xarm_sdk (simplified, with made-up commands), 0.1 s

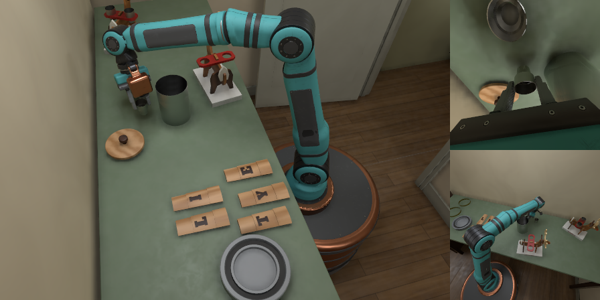R 668 -252 68, -8 39 -92, -98 -20 0, 42. Camera 628 664 894, -18 -60 -78, -96 29 0
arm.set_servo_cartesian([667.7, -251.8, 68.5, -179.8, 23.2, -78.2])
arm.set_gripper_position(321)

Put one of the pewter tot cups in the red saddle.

arm.set_servo_cartesian([667.9, -252.0, 93.2, -179.8, 23.2, -78.3])
arm.set_gripper_position(246)
